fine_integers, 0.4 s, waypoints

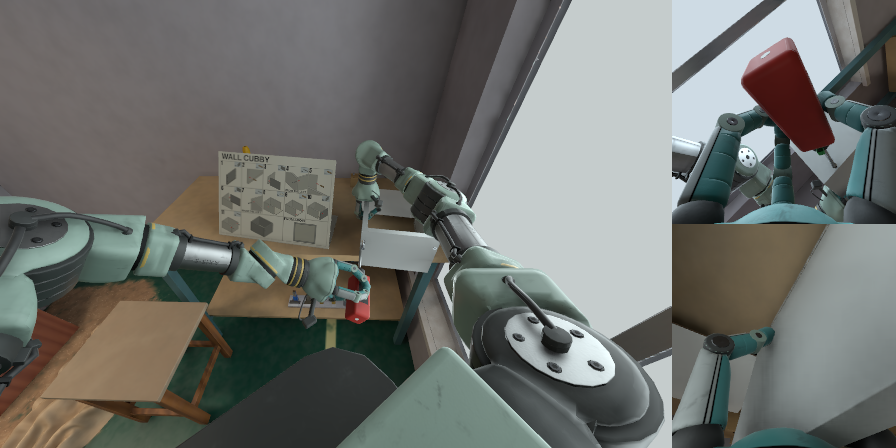R 579 -507 859, 1 0 -100, 69 72 1, 7, tips 0 -19 145, 4 6 145, -5 6 144. L 304 -272 927, -43 -77 -47, 32 35 -88, 24, tips 0 47 145, 7 -5 141, -2 -4 145. Base. Head -34 40. Camera 93 -48 1379, 63 -43 -65, -57 -82 0
57932,-50651,85927,11661,29116,78,651,0,-1934,14498,410,555,14537,-472,586,14393,30422,-27245,92738,-7666,-24046,14898,2372,0,4681,14507,673,-476,14081,-214,-398,14519,0,0,0,-6015,7016

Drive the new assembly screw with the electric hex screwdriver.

57753,-50665,84464,11719,29137,73,5209,0,2044,11425,-3636,-2129,8823,3429,-1967,9048,29264,-26152,92721,-7675,-24025,14868,3270,0,-585,11917,-2534,1514,10293,3081,2304,10520,-6,-2,3,-6013,7016
